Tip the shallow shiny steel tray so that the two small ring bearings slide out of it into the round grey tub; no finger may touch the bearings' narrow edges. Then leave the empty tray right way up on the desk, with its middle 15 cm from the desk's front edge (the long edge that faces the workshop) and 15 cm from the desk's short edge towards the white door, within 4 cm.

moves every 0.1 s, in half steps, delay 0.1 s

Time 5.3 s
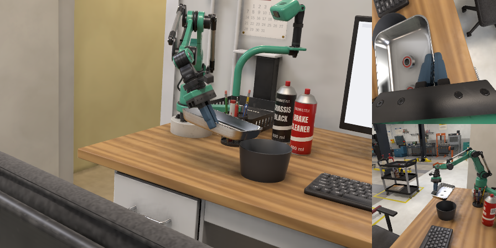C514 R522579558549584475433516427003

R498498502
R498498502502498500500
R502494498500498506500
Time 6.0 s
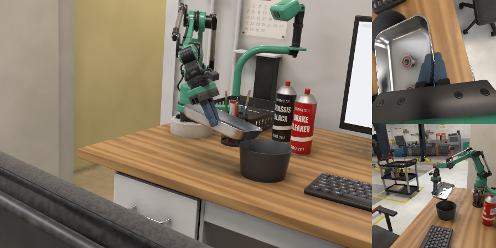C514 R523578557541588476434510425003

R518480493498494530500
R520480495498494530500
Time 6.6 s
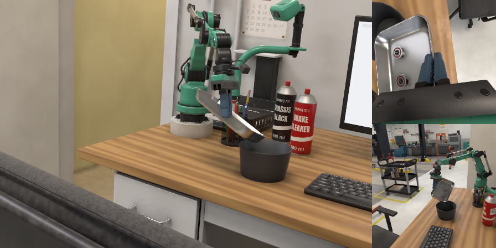C514 R530571555509596475441485421003

R546482499493490547500
R552486500491490549500
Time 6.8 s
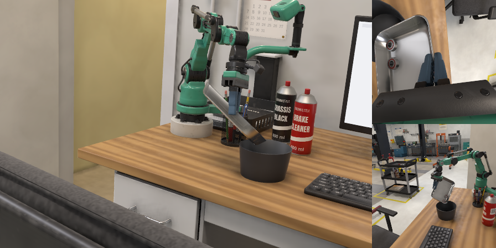C514 R534569555494596473447474419003

R552490502491490547500
R551494506491490545500
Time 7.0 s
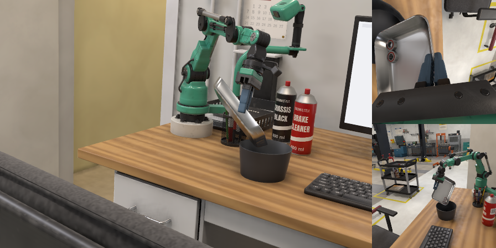C514 R540568555477592469456462419003

R547496507493490541500
R543498507492492535500
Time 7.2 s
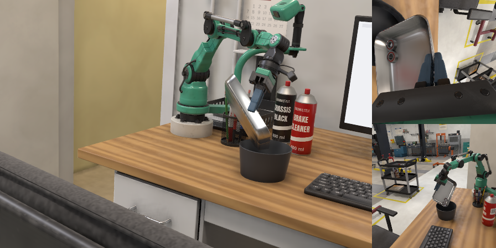C514 R545567555464586465467452419003

R537500507492494531500
R531500508492494529500
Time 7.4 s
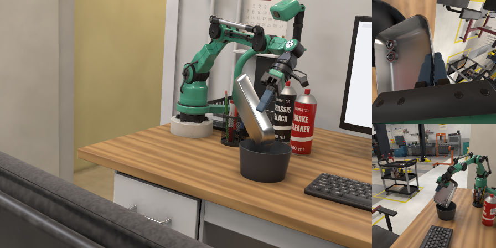C514 R550567556454579461476446419003

R529498508494494527500
R529498508494494525500
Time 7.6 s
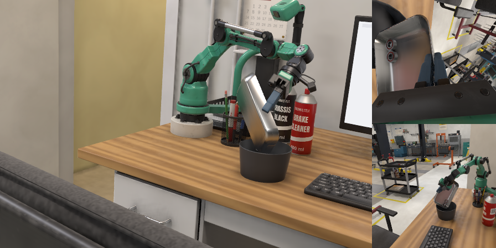C514 R553567557446573457484441421003

R529498508494494525500
R529498508494494525500
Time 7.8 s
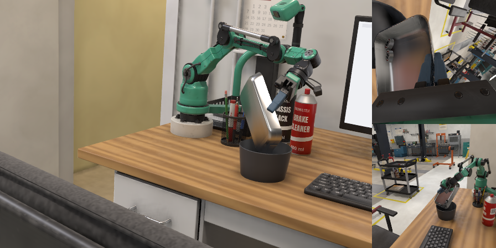C514 R556567557441566454491438422003

R527498508494496523500
R519500507493496519500
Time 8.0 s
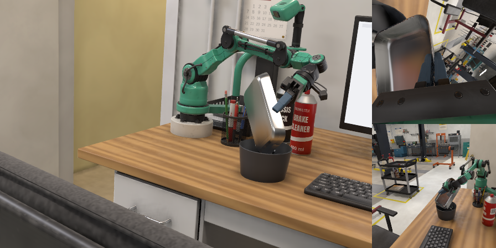C514 R559567558436559451499435424003

R510500505497498512500
R506500504
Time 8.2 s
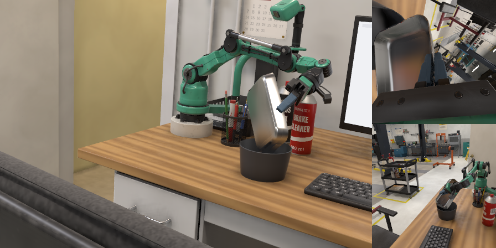C514 R561567559433553448504433426003

R502498500500500502500
hold
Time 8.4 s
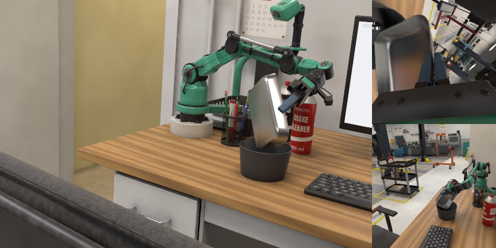C514 R562567559432552448506433426003

hold
hold
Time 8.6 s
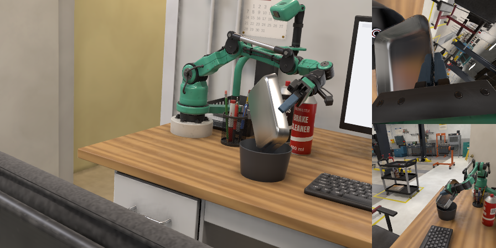C514 R562567559432551448506433426003

R490498499504500494500
R478496496507502483500
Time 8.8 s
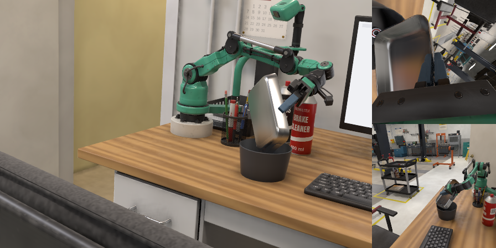C514 R562567559432551448506433426003

R461492491512504469500
R449490488517504455500
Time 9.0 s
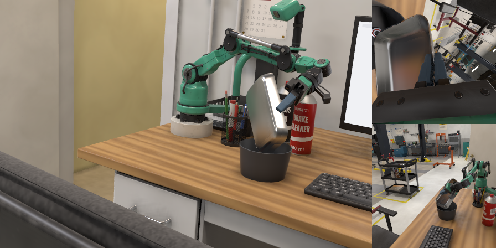C514 R560567559435556449502434425003

R443486486518504449500
R441484486518504447500
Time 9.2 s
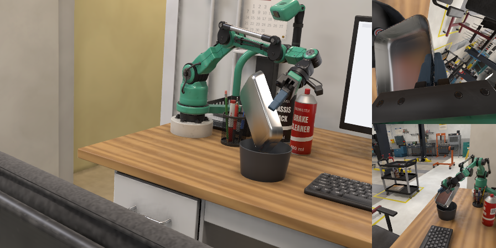C514 R554566557445570454490440421003

R435486487518506445500
R429492489516510445500
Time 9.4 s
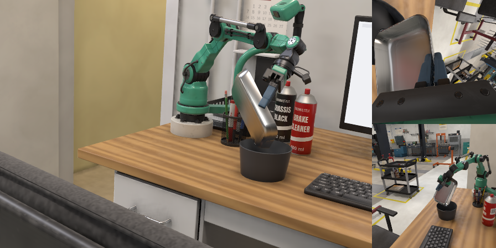C514 R548564556459582460477448417003

R414500496516512445500
R404510505514514449500
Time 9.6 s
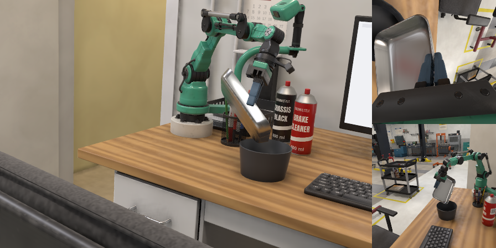C514 R541563555477591466464460416003

R397516515513516453500
R394520526511518453500
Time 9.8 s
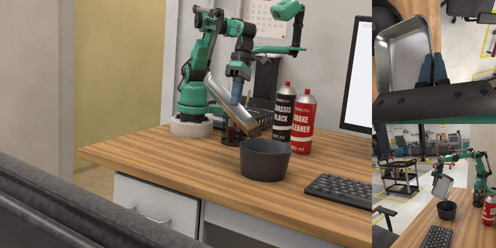C514 R530564555494596472453472416003

R394522536507518457500
R399524541505516462500
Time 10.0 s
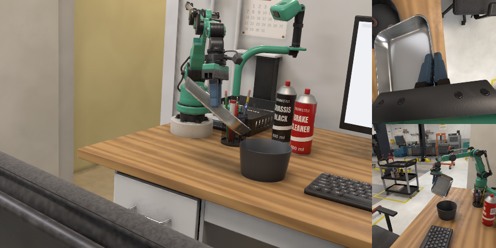C514 R519567557510596475444485419003

R401524549505516462500
R406526557503518464500
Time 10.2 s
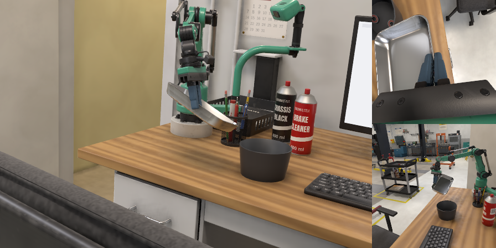C514 R507569562522594475437495422003

R410528563502520466500
R417532570502518468500
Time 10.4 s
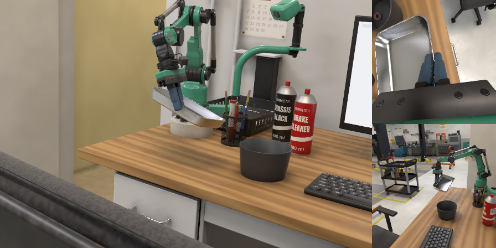C514 R497572568534590474432505427003

R423542576502518470500
R433552575500518472500
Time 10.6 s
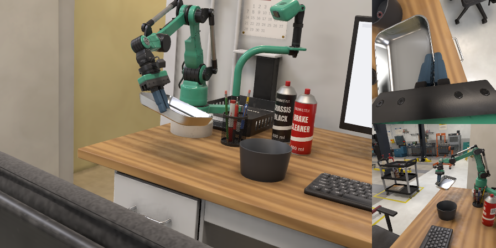C514 R488576575543585471428513432003

R441564574500518478500
R447576574501516484500
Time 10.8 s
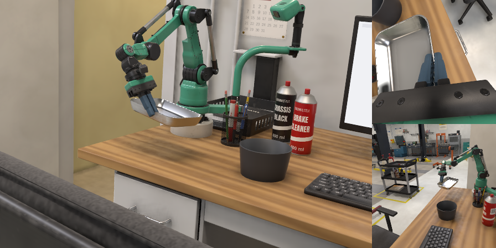C514 R481581583550580467426520436003

R459586567501514492500
R468590554502510498500
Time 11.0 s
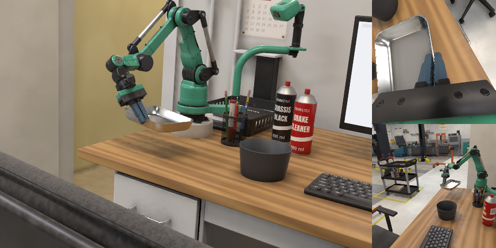C514 R475589591553577463423525441003

R480584535504506500500
R491564513
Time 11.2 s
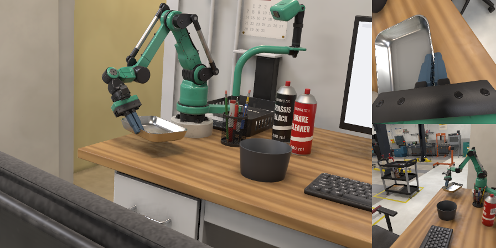C514 R471599598552576461421525444003

R498540502
R500520502
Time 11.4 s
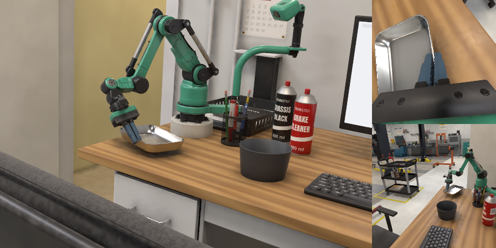C514 R470606599551576461420525445003

hold
R498502500
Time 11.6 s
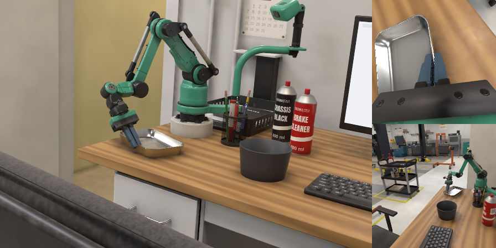C514 R470609599552576461421526445003

hold
hold
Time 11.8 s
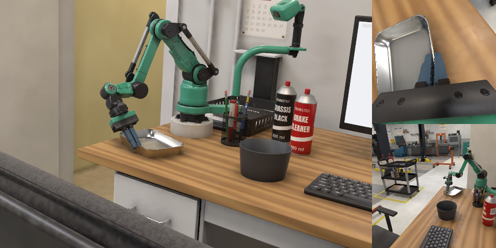C514 R470609599552576461421526445003

R500498500
hold
hold
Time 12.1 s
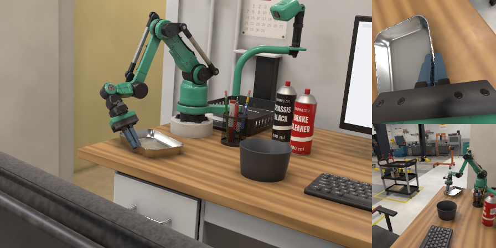C514 R470609599552576461421526445003

R500500500
R500502500500500498525
hold
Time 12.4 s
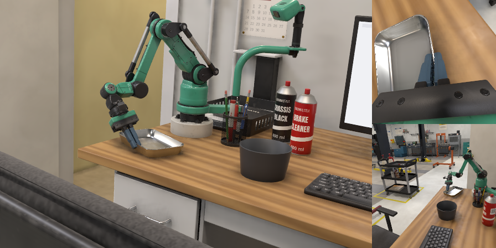C514 R470609599552577461421526445003

hold
R500500500
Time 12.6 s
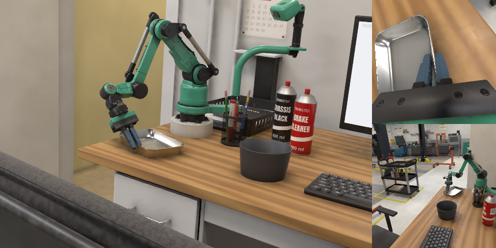C514 R470609599552576461421526445018

R500498500
R496484498
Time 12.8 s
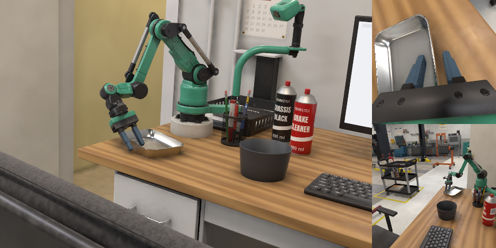C514 R470609599552576461421526445028

R492466495500502500540
R487440489500502500540
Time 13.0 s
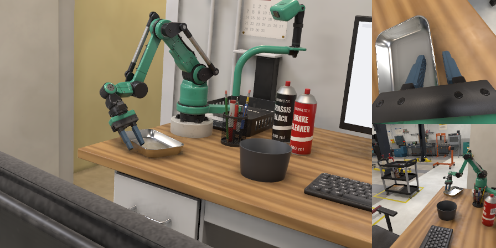C514 R470608599552576461421526445028

R481416485498500500527
R481410485
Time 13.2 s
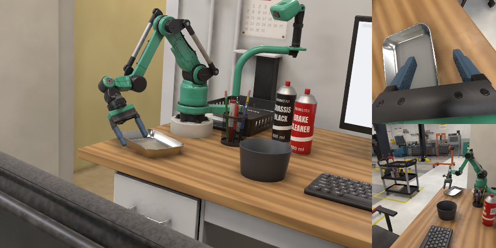C514 R468602598552576461420527446067

R483416487500500500500
R489448493
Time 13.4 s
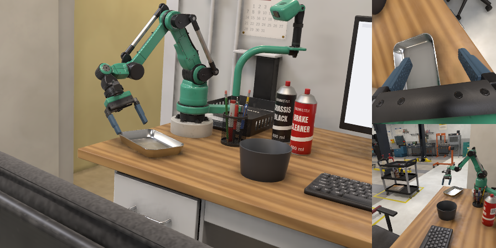C514 R466592597552576461420526445076

R496480498
hold
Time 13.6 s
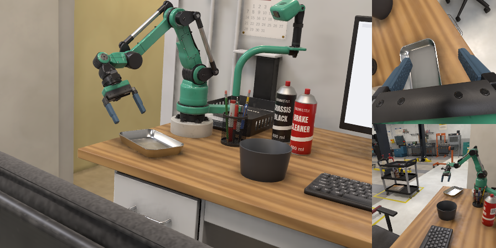C514 R465585596552576461420526446076

hold
hold
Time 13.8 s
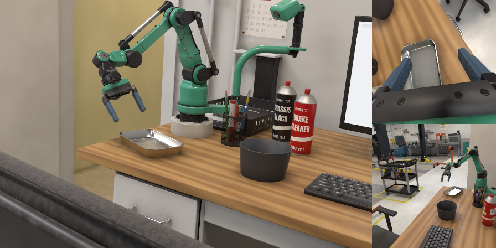C514 R465585596552576461420526445076

hold
hold
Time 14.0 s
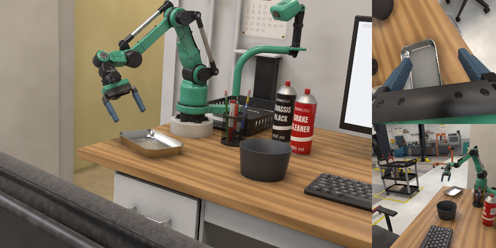C514 R465585596552576461420526445076

hold
hold
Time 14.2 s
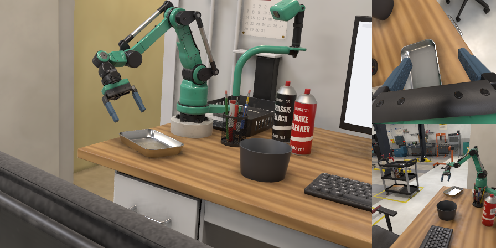C514 R465585596552576461420526445076

hold
hold
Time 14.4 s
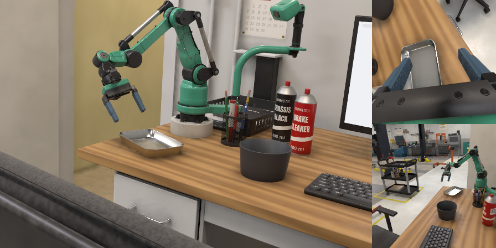C514 R465585596552576461420526445076

done
